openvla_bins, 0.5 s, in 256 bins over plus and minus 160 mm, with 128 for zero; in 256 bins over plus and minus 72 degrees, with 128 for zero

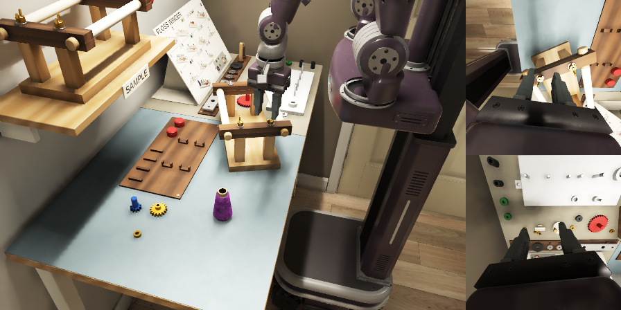R 178 -461 1415, 0 78 62, -11 62 -78, 59. L 88 -113 955, 0 77 63, -90 -28 34, 36. Base. Camera 700, 1 -78 -63

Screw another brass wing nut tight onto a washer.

106 134 186 129 100 106 161 99 154 90 129 59 73 97 128 128 128
